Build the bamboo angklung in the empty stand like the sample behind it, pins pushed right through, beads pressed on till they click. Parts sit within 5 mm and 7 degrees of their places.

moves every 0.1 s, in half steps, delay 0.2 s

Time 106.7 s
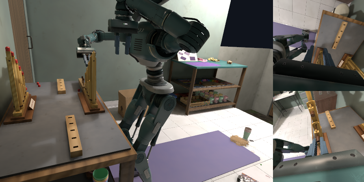C520 R434558500533557425409500459011e423522616 L487527432500600500410500457031e548505403

hold
R501500498
hold
hold
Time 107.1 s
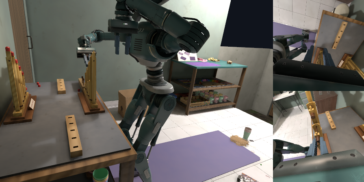C520 R435558499533557425409500459011e422522615 L487527432500600500410500457031e548505403

R500500500500500500517
hold
hold
hold
R498498504
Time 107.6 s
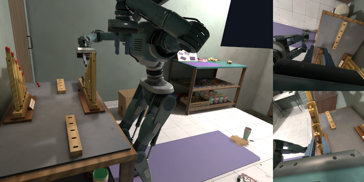C520 R435558499533557425409500459026e422522615 L487527432500600500410500457031e548505403

R493492516
R487486529500500500503
R487488529506500501500
R487496525512502503500
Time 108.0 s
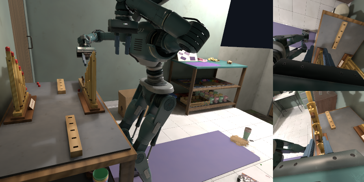C520 R434557501533557425409500460029e422522616 L487527432500600500410500457031e548505403

R484500532521502507500
R477502547529502509500
R473500556533504510500
R469500559536504512500
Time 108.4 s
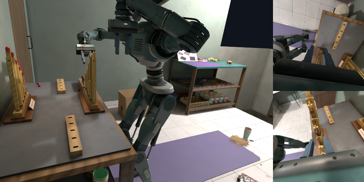C520 R430555508530566431408502461031e424518620 L487527432500600500410500457031e548505403

R471502559538504513500
R471504561536506512500e505466504
R471508561537506510500e503468499
R471512561537504510500
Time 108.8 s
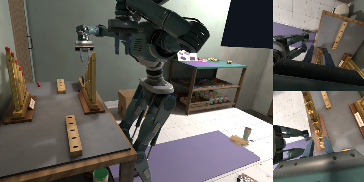C520 R424556521522584450406504465031e425512622 L487527432500600500410500457031e548505403

R472518558536504512500
R476520555536504512500
R477526556538504513500
R476528555538504513500
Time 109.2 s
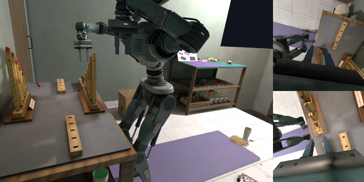C520 R418558534513596474405505470031e426506622 L487527432500600500410500457031e548505403

R476532553537504510500
R478534554537506510500
R477536556536506512500e493492486
R479534552536504512500
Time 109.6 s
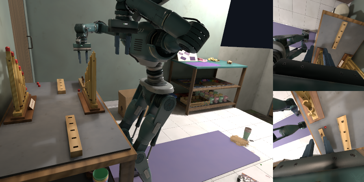C520 R413564545505600501403505475031e424505619 L487527432500600500410500457031e548505403

R482528545533504510500
R486526536531504509500
R486530531529504509500
R486538531529504509500
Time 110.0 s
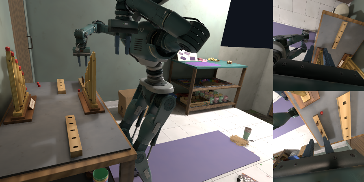C520 R409571556498597526402504479031e423504615 L487527432500600500410500457031e549505403

R486546531531504509500
R488546527531504509500
R491538520526504510500
R493528515521502507500
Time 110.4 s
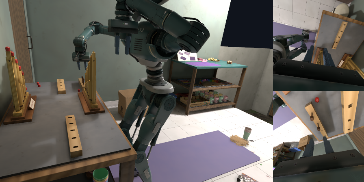C520 R406579563493588547401501483031e420506608 L487527432500600500410500457031e549505403

R497526507512502503500
R498526504
R499516502
R500506500
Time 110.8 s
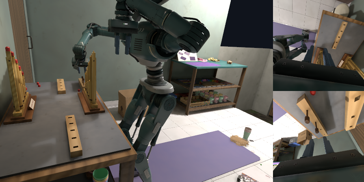C520 R405586565491581558401500485031e417509601 L487527432500600500410500457031e549505403

hold
R500500500
R500502500
R500512500
R501526498501498503500
R499530497
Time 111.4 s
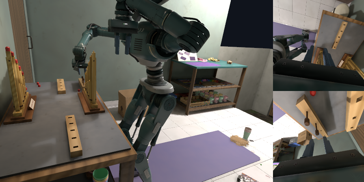C520 R405587566491581558401499485031e417511601 L487527432500600500410500457031e549505403

R501524498
R500514500
hold
hold
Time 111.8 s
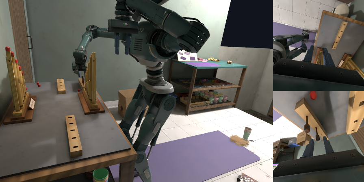C520 R405592565489581558401498484031e417513599 L487527432500600500410500457031e549505403

R500500500500500500469
hold
hold
hold
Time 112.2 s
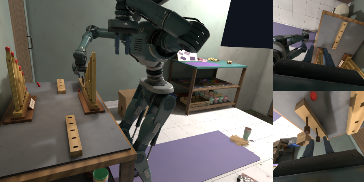C520 R405593565489581558401498484027e417514599 L487527432500600500410500457031e549505403

hold
hold
R500496500
R500476500
R500456500e503468508
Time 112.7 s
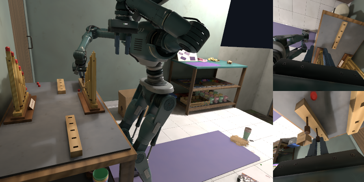C520 R405593565489581558401498484011e417514599 L487527432500600500410500457031e549505403

R500448500e504466511
R500450500
R502464501495500498500
R502478501486498496500
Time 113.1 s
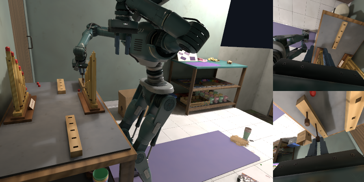C520 R405586565489581558401498484011e417509601 L487527432500600500410500457031e548505403

R504478502477496492500
R506472501471496491500
R508468501467496490500
R507466499465494489500
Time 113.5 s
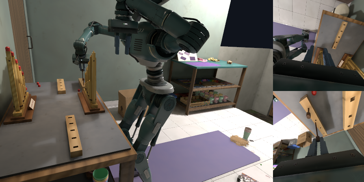C520 R405579565491586550401500483011e419506608 L487527432500600500410500457031e548505403

R508466497465494489500
R508468492465496489500
R509470484464496488500
R509472480464496488500
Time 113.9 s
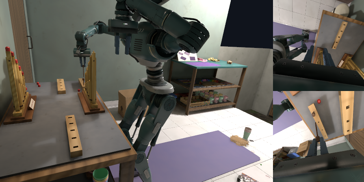C520 R407572565497596527402502479011e426505622 L487527432500600500410500457031e548505403

R510472474465494489500
R510474467465494489500
R510476463464496488500
R510480463464496488500e513502515
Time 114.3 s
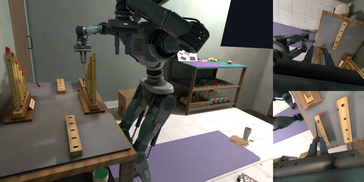C520 R409566561504600500404504474011e432506631 L487527432500600500410500457031e548505403

R511484461465496489500
R511488461465496489500
R513496462464494488500
R514500464464494488500
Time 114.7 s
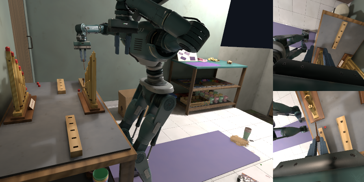C520 R411562553513596475405505470011e435507635 L487527432500600500410500457031e549504403

R513508466464496488500
R512512468464496488500
R512518468464496488500
R512522468465496489500
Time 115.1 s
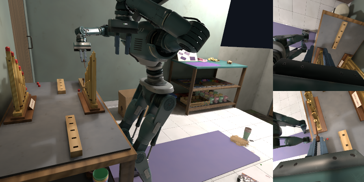C520 R414562545522585452407504464011e437511638 L487527432500600500410500457031e549505403

R513522471467496490500
R511518474469496491500
R509512480476498494500
R507508484485498495500
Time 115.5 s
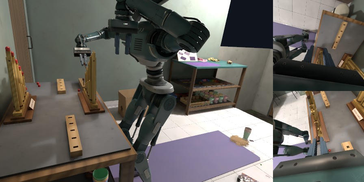C520 R417567538531565431408502460011e438517639 L487527432500600500410500457031e549505403

R510504478
R512502473498500499500
R512500479
hold
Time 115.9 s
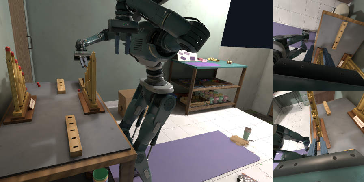C520 R419569534534557426409500459011e437519638 L487527432500600500410500457031e549505403

R500500500
hold
hold
R502502496
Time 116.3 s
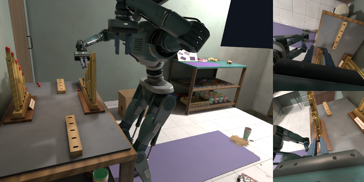C520 R420569531534557425409500459011e436519636 L487527432500600500410500457031e549505403

R504502495
R506502492
R505500489
R505500489
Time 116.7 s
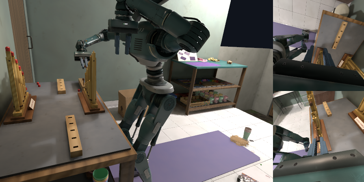C520 R420569531534557425409500459011e436520636 L487527432500600500410500457031e549505403

R504500491
R504500491
R505500489e492494492
R505500489
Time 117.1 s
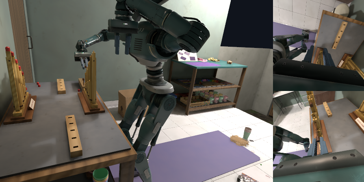C520 R421569528534557425409500459011e435520635 L487527432500600500410500457031e549505403

R505500489
R504500491
R504500491
R505500489
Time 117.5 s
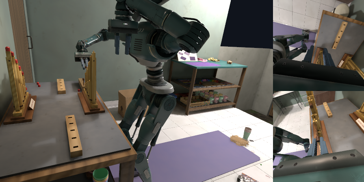C520 R422569526534557425409500459011e433519634 L487527432500600500410500457031e548505403

R505500489
R507500490
R507500490
R505500489
